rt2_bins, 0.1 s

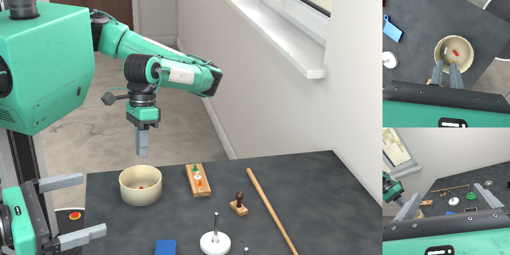R 565 -433 261, 58 82 -7, 79 -58 -21, 110. L 449 -79 134, 7 -24 -97, -77 61 -21, 14. Camera 972 -883 725, -38 79 -48, 90 43 0

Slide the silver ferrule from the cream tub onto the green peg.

0 128 128 128 128 128 128 0 128 125 123 136 126 122 223
